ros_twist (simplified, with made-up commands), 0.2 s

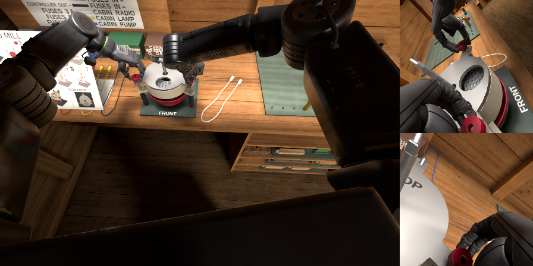R 610 -49 988, 0 0 -100, 85 -52 0, 22, tips 11 21 105, 21 56 106, 6 55 105, -8 35 48, -18 35 43. L 654 151 990, 0 0 -100, -9 100 0, 21, tips 14 -21 104, 20 -56 106, 5 -54 105, -8 -34 48, -18 -33 44. Base. Camera 121 -10 1445, 49 -7 -87, -15 -99 0

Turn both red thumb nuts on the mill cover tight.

right_twist: {linear: {x: 0.001, y: -0.001, z: -0.002}, angular: {x: 0.00, y: 0.00, z: -0.03}}
right_gripper: {position: 0.007}
right_thumb: {thumb_x: -0.004, thumb_y: -0.021, thumb_z: 0.006}
right_index: {index_x: 0.001, index_y: 0.009, index_z: 0.003}
right_middle: {middle_x: 0.001, middle_y: 0.007, middle_z: 0.003}
right_ring: {ring_x: 0.000, ring_y: 0.000, ring_z: 0.000}
right_little: {little_x: 0.000, little_y: 0.000, little_z: 0.000}
left_twist: {linear: {x: -0.002, y: -0.001, z: 0.000}, angular: {x: -0.01, y: -0.02, z: -0.03}}
left_gripper: {position: 0.006}
left_thumb: {thumb_x: 0.002, thumb_y: 0.019, thumb_z: 0.005}
left_index: {index_x: 0.001, index_y: -0.010, index_z: 0.004}
left_middle: {middle_x: 0.001, middle_y: -0.011, middle_z: 0.006}
left_ring: {ring_x: 0.000, ring_y: 0.000, ring_z: 0.000}
left_little: {little_x: 0.000, little_y: 0.000, little_z: 0.000}
cmd_vel: {linear: {x: 0.000, y: 0.000}, angular: {z: 0.00}}
